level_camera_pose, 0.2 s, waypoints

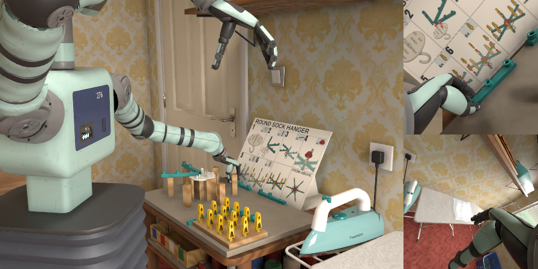R 73 29 760, 0 100 0, 98 0 -20, 81, tips 13 -10 103, 18 89 104, 3 90 105. L 113 534 1630, 0 100 0, -84 0 -54, 9, tips 13 -29 104, 17 -50 105, 3 -51 105. Base. Camera 567, -1 20 98, 100 3 0
R518507440500600500598500480081t500500500i500500500m500500500 L528634657500600500416500446009t500500500i500500500m500500500 B500500500

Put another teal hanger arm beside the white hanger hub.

L528624657500600501415500447000t502484494i499511496m500506498
